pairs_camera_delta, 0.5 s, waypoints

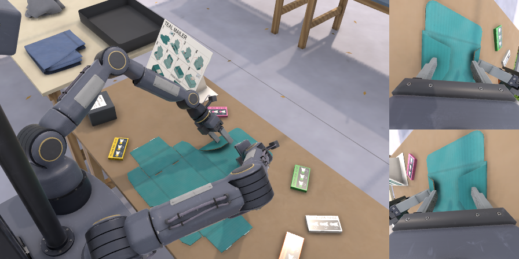R 183 101 1370, -8 8 99, 52 85 -2, 78. L 112 41 1430, 62 67 41, 52 3 -85, 78. Base. Camera 1098, 0 -70 -71

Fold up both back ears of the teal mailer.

R: position x=+0 y=+62 z=-67 rotation rx=-27.6 ry=+1.3 rz=-8.3 grip=+1 | L: position x=-90 y=-15 z=+7 rotation rx=+11.3 ry=-14.7 rz=+21.7 grip=+1 | base forward=+0 left=+0 turn_left=+0.0
